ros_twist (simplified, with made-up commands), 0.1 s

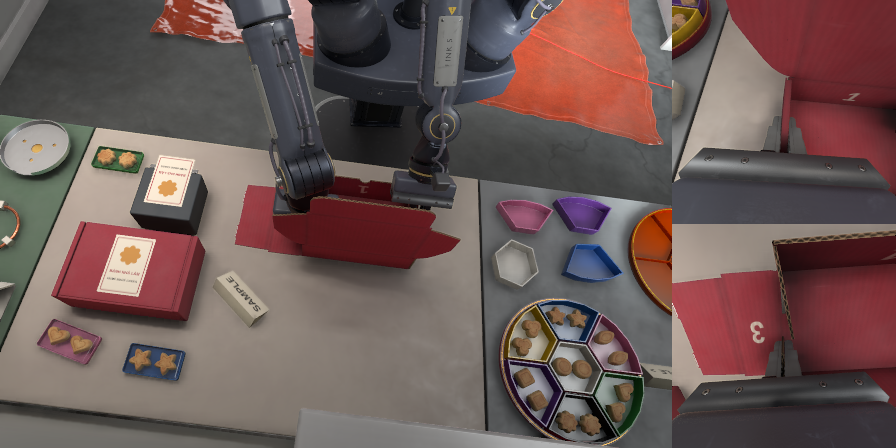R 504 -246 15, -2 1 -100, 10 99 0, 2. L 522 -39 37, 63 -8 -77, -12 -99 0, 8. Base. Camera 860 -251 811, -42 7 -90, 2 100 7

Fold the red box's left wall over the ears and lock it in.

right_twist: {linear: {x: 0.001, y: -0.002, z: 0.039}, angular: {x: 0.00, y: 0.00, z: 0.00}}
right_gripper: {position: 0.024}
left_twist: {linear: {x: 0.011, y: -0.013, z: -0.032}, angular: {x: -0.05, y: 0.09, z: -0.12}}
left_gripper: {position: 0.008}
cmd_vel: {linear: {x: 0.000, y: 0.000}, angular: {z: 0.00}}
